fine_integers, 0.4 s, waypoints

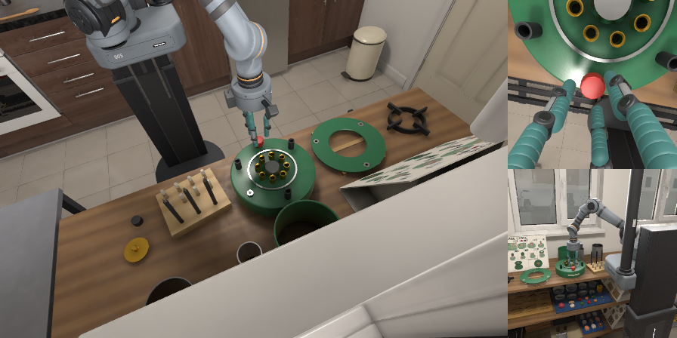R 505 288 113, 1 1 -100, 81 -58 0, 44. Base. Camera 1011 122 687, -56 15 -82, 38 92 -9
50460,28763,11347,-27910,-14325,-143,4365,0,0,0

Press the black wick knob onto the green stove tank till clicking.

51496,21535,13361,-26573,-16756,-62,4367,1,-13,0
